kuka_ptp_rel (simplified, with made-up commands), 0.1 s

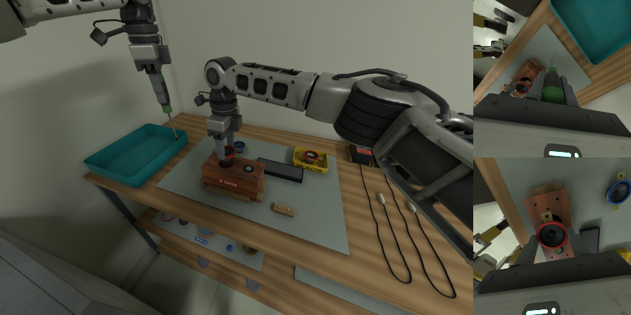R joints 96 -1 -90 58 95 -93 -10, 511 36 1002, -1 0 -100, 93 -36 0, 58. L joints 120 21 -114 50 -61 98 128, 567 210 1143, 1 -1 -100, 97 23 1, 29. Torso joints 411. Base. Head 0 40. Camera 125 1 1294, 77 1 -64, 1 -100 0

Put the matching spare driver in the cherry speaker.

R: PTP_REL {A1 -0.07, A2 -0.06, A3 -0.03, A4 -0.10, A5 -0.05, A6 0.06, A7 -0.05}
R: GRIP(51.9)
L: GRIP(0.0)
